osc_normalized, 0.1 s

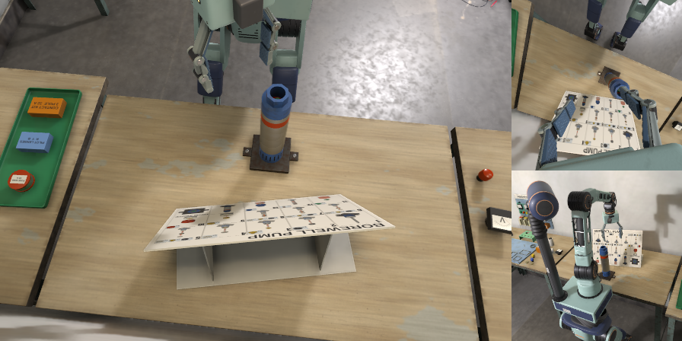R 427 29 346, 0 0 -100, -60 80 0, 100. Base. Camera 799 93 784, -40 -3 -92, -10 99 1

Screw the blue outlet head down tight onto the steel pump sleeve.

done
